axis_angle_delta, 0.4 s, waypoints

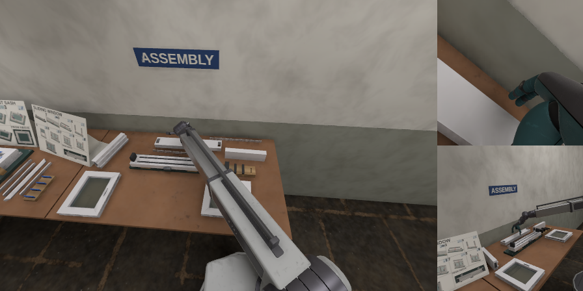R 794 447 61, 1 1 -100, 100 2 1, 86, tips 16 -3 122, 24 98 120, 6 98 123, -8 32 78, -18 32 70. Base. Head 5 48. Camera 33 179 873, 67 6 -74, 9 -100 0

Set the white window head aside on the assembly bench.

position: 0.0 -0.1 -3.6; gripper: 8.6; thumb: 0.0 0.1 0.0; middle: 0.0 -0.1 0.0; ring: 0.0 0.0 -0.1; little: 0.0 0.0 0.1
base: 0.0 0.0 0.0
